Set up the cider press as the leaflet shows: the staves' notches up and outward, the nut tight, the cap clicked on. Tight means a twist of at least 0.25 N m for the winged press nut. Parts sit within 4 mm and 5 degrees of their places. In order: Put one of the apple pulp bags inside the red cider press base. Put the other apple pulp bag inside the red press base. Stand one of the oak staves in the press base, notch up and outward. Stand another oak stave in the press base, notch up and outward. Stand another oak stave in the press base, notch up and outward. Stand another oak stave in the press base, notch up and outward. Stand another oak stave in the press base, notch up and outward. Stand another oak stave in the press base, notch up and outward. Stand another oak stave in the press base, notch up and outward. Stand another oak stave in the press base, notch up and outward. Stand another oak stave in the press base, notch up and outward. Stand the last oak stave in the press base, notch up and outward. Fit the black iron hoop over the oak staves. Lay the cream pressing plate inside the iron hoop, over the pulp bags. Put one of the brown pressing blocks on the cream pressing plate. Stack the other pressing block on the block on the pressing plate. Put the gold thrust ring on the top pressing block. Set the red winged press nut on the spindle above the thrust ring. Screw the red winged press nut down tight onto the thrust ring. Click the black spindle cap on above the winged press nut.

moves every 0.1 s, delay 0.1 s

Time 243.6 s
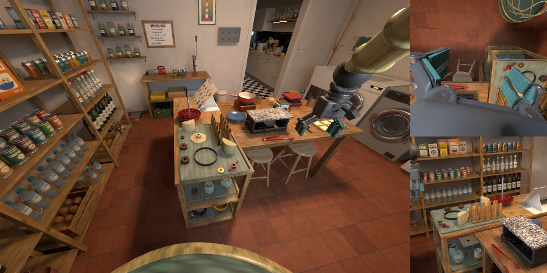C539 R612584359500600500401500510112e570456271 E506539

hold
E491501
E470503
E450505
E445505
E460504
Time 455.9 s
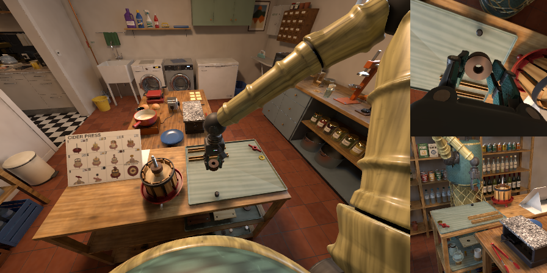C540 R504628356501600500401501485050e588489330 E492540

R440471505e462494506
R439471505e461494506
R439471504e460496505
R439471504e460497504
R440471504e460498502
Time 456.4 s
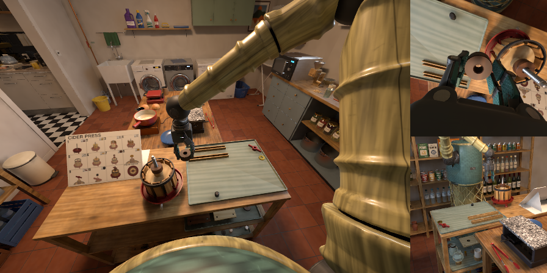C540 R471612358501600500401501485050e566486333 E492540

R441472504e460499502
R443473504e461501501
R452478504e467502500
R464485503e475503501
R480499502
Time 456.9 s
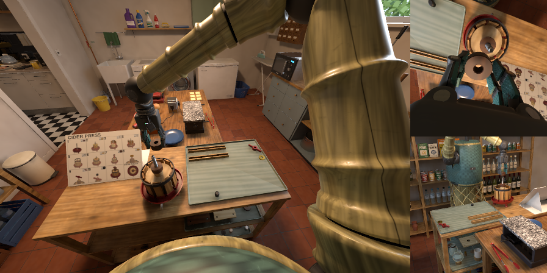C540 R443599360501600500401501485050e546486333 E492540

R492510501
R498510500
R500505500
hold
R500501500
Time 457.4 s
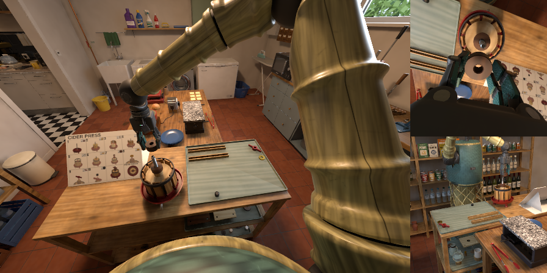C540 R441603360500600500401500485050e543487334 E492540

R500502500
hold
hold
hold
R501500492
R502502485
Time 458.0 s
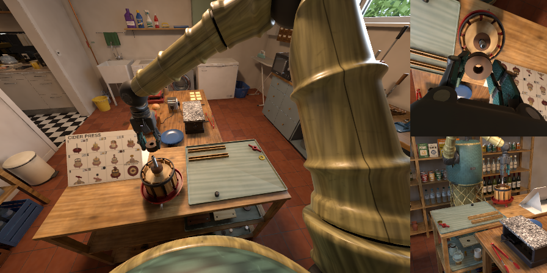C540 R441603360500600500401500485050e543487334 E492540

R503504479
R503506478e500496496
R502510486
R501513496
R499513500
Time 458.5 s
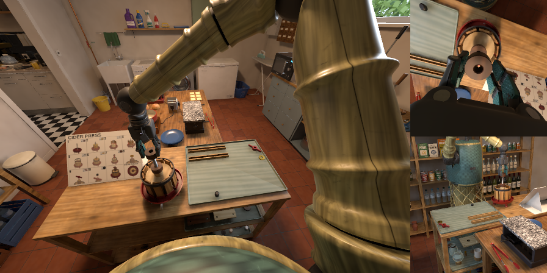C540 R442607351500600500401500485050e542485332 E492540

R499513500
R500517499
R501523500e492509508
R500525500e492511509
R500524500
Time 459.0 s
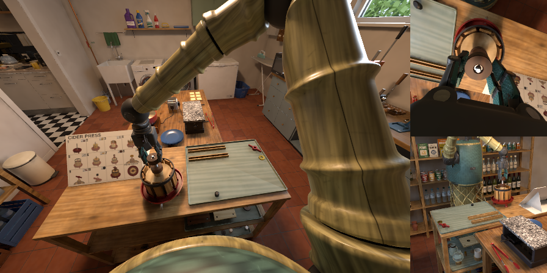C540 R442617351500600500401500485050e538490336 E492540

R500517499
R500510499
hold
R500501500
hold
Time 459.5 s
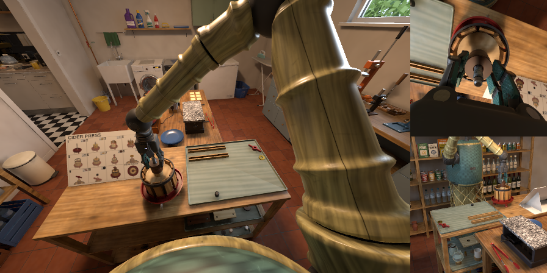C540 R442624351500600500401500485050e535491337 E492540

hold
R500500500
hold
hold
hold
R500500500500500500514
R500500500500500500511
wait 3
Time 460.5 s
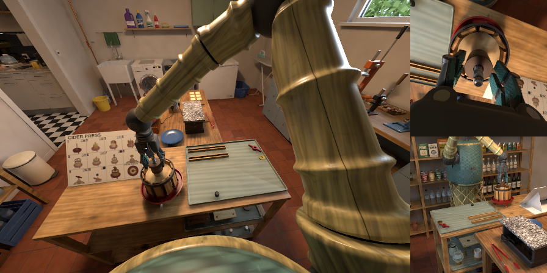C540 R442624351500600500401500485061e535491336 E492540

hold
R500493500
R500484500
R500471499500503500500
R501461500500506500500e516484488
R508457503500509500500e522483486
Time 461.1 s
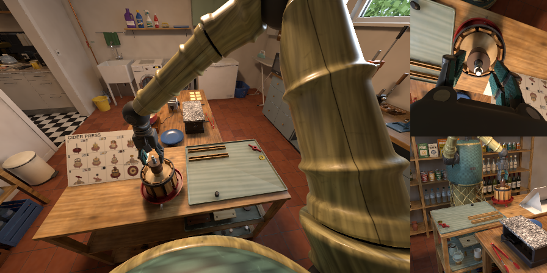C540 R442612351500600500401500490062e540486333 E492540

R518463507500512500500e525482485
R534485512499513500500e529488490
R547508517499513500500e533496497
R555520520500513500500e535500500
R558523521500513499494e534501501
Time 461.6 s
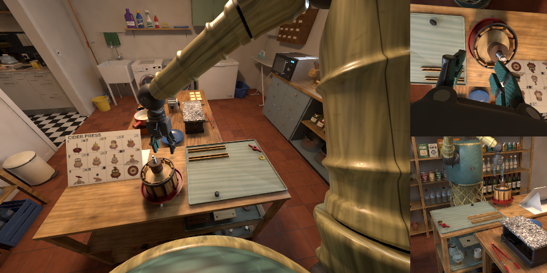C540 R462607358499600500401499514061e557481328 E492540

R558523521500513499500e533502500
R557523520500512500500e532503499
R558523520500512499500e531504499
R558522521500513499500e530505500
R557522521501513499500e529506500
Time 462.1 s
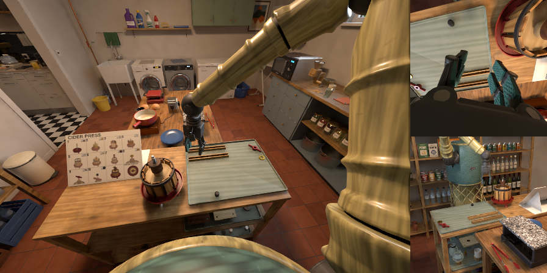C540 R494620370499600499407500537055e575483329 E492540

R557522521501513499500
R557523520500512499500
R557522521500512499500e529510500
R558522521500513499500e530512501
R558523521501513500500e527512500
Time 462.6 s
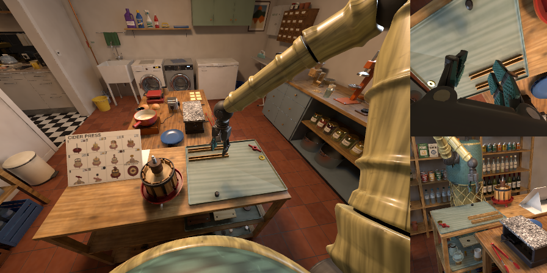C540 R526633381499600499419500559056e592489329 E492540

R557523521501513499500e526513500
R557522521500512499500e525515501
R557522521500512499500e525515501
R558522521501513499500e525517502
R558523521501513499500e524518502
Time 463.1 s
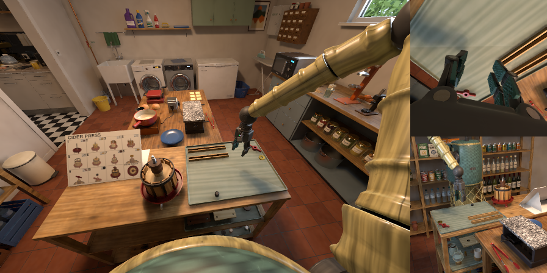C540 R558645392499600499435500576055e608498329 E492540

R557523521501513499500e523520502
R557522521500513499500e523521501
R557521521500512499500e522522502
R551520518501511499500e520521502
R542518516501510500500e516518502
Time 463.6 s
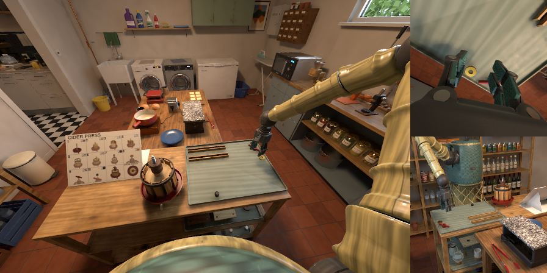C540 R589658403499600499455500589055e622511330 E492540

R526518510501506500500e506515506
R511518505501502499500e500512508
R502512501
R499504500
R499501500
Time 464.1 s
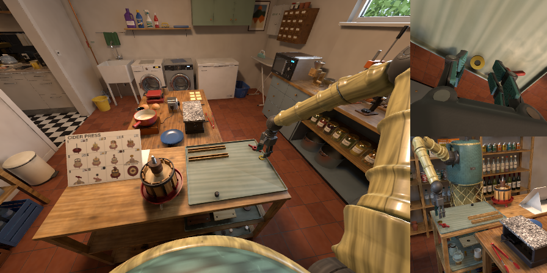C540 R596666406500600500460500592056e624517332 E492540

R499501500
R499501500
R499501500
hold
hold
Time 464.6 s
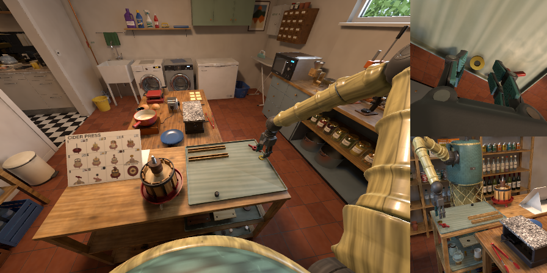C540 R596666406500600500460500592056e623517333 E492540

hold
R499506499
R499513499
R499519499
R499520500500501500500
R499518500e499512508
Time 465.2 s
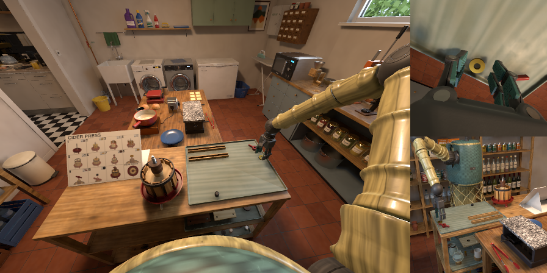C540 R596673406500600500460500592055e621521337 E492540

R499513499500500500500
R500507499
hold
hold
R499499499500500500460
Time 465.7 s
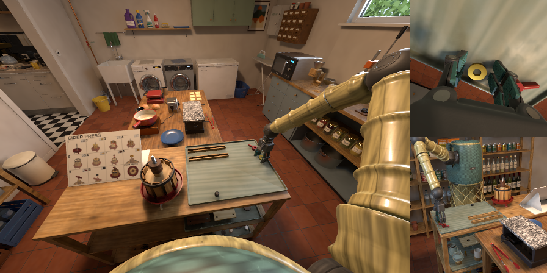C540 R596678406500600500461500592056e622524338 E492540

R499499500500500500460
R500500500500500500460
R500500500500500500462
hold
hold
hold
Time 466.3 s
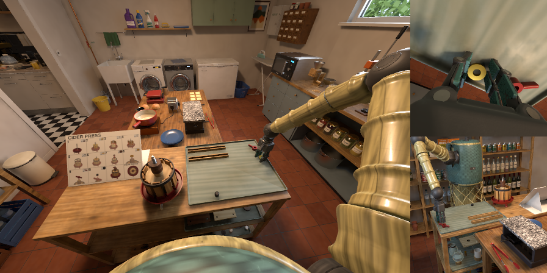C540 R596678406500600500461500592037e622524338 E492540

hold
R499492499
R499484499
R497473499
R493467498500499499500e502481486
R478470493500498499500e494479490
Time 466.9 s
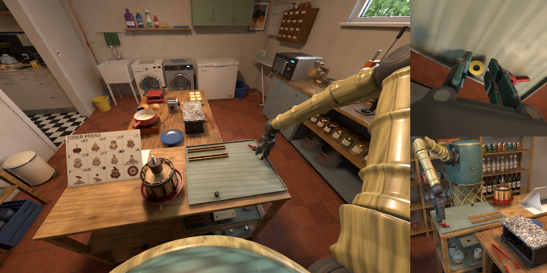C540 R595667406500600500460500592037e622517334 E492540

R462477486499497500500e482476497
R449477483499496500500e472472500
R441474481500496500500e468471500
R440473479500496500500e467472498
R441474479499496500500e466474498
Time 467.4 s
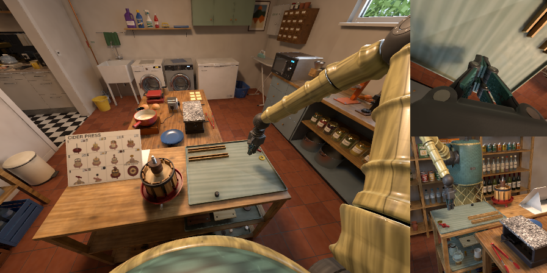C540 R568654396500600501454500589000e607502333 E492540

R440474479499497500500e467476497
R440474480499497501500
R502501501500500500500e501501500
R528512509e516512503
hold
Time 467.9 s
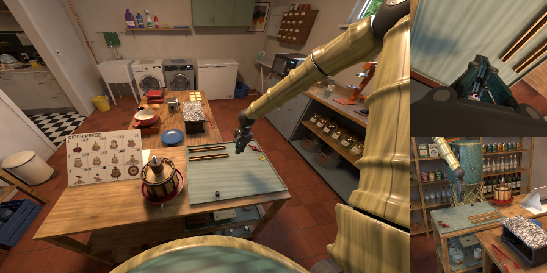C540 R555648392501600500452500588000e600496332 E492540

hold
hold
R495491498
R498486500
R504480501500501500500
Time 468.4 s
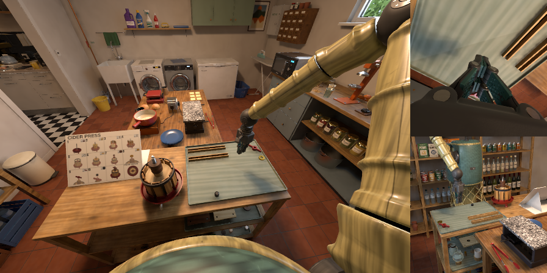C540 R556645392501600500452500588000e601494330 E492540

R510479502e512492486
R515491505500501500500e516501492
R523507509500502500500
R537521514500503500500
R548528517500503500540e525525507
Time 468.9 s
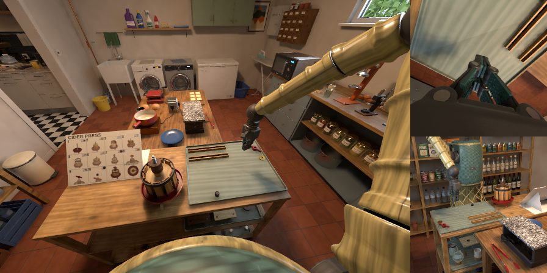C540 R567644396501600500455500589000e609497328 E492540

R554531518500503500540e529530507
R553530518500503500540e527529506
R545527515501503499540e521526505
R537524513501503499518
R522521508
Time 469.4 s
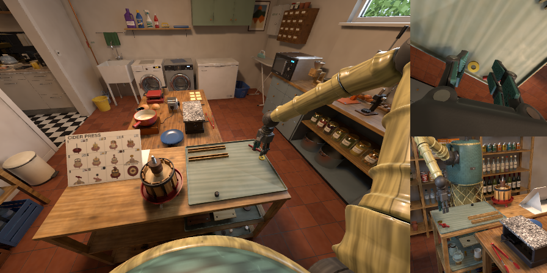C540 R592660405500600500460500592056e622512331 E492540

R508518503
R501512500
R499504500
R499501499
R500501499
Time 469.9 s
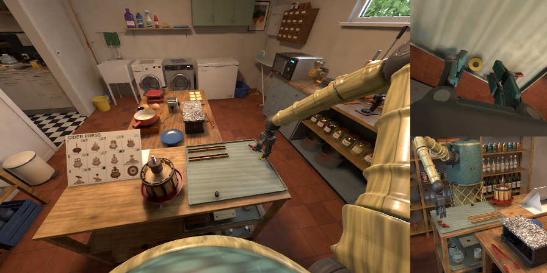C540 R595665406501600500460500592056e622515333 E492540

hold
R499501500
hold
hold
hold
R501506499
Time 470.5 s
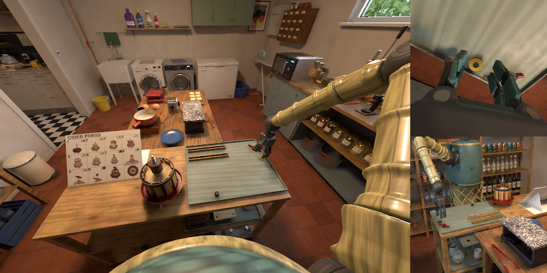C540 R595666406501600500460500592056e621516334 E492540

R502513499500500501500
R502519500e505515506
R502521500e503516508
R501519500
R499513500500500500500
